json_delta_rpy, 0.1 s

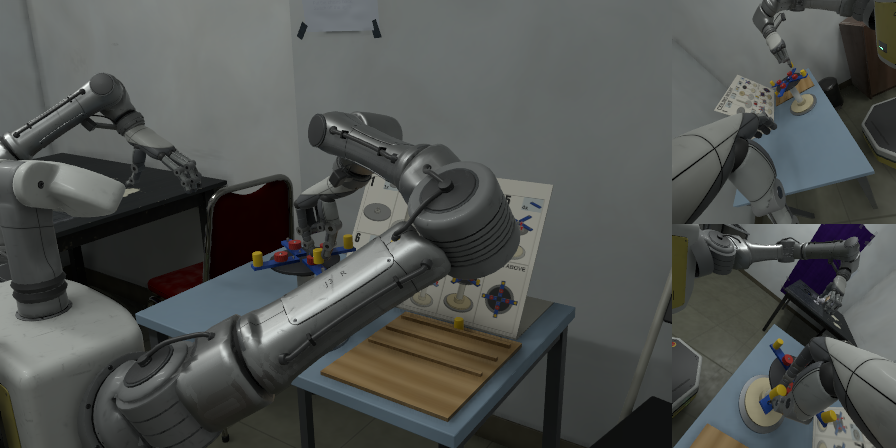R 512 -49 206, 1 1 -100, -9 100 1, 3, tips 16 38 134, 17 65 135, 7 49 68, -11 46 60. L 509 448 235, 0 0 -100, -36 93 0, 104, tips 6 35 118, 25 -136 118, 7 -137 118, -12 -138 114. Base. Camera -252 -830 611, 68 66 -31, 68 -73 -5

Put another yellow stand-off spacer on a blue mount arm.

{"right": {"position": {"x": 0.7, "y": -1.9, "z": 0.1}, "grip": 0.00}}
